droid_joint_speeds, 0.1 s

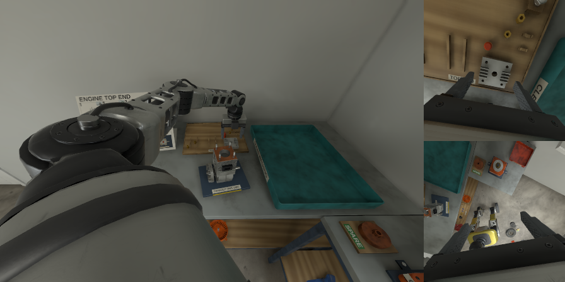R joints 159 38 -121 91 -39 107 -135, 346 -208 541, 0 0 -100, 0 -100 0, 110. L joints 73 51 -91 51 91 -73 55, 518 459 70, -1 0 -100, 82 -57 0, 86. Torso joints 470. Base. Head 53 42. Camera 90 67 550, 45 59 -67, 80 -60 0

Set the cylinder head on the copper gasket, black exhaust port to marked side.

[0.00, 0.00, 0.00, 0.00, 0.00, 0.00, 0.00, 0.00, 0.00, 0.00, 0.00, 0.00, 0.00, 0.00, 0.00, 0.21, 0.000, 0.000, 0.000, 0.00, 0.00, 0.00]
